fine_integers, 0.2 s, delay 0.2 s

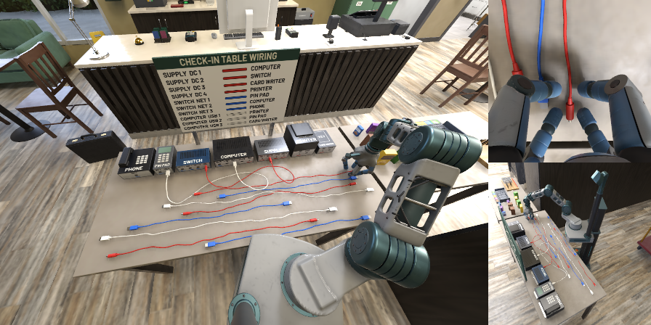R 608 -226 24, 1 -2 -100, 94 -35 1, 38, tips 0 -28 157, 28 0 157, 0 28 157, -28 0 157. Base. Head 16 54. Camera 11 183 721, 57 16 -81, 28 -96 0
60785,-22582,2372,25702,17761,-82,3765,0,-2823,15743,2828,0,15739,0,2842,15703,-2786,0,15706,0,0,0,2786,9413

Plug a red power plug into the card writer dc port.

60781,-22537,2425,25700,17762,-80,3205,0,-2825,15735,2905,0,15735,0,2242,15803,-2186,0,15806,3,0,4,2781,9413
